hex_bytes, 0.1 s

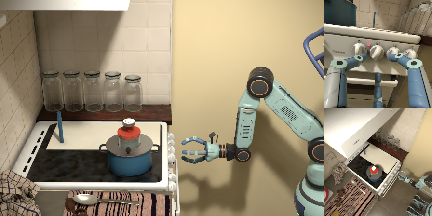R 106 1069 1748, -100 0 0, 0 39 92, 57, tips 0 -37 146, 31 18 147, -32 18 146. Base. Camera 1898, 0 44 90, 100 0 0

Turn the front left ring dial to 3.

7FE8027F9800800800964800800800800800800800800800800800800
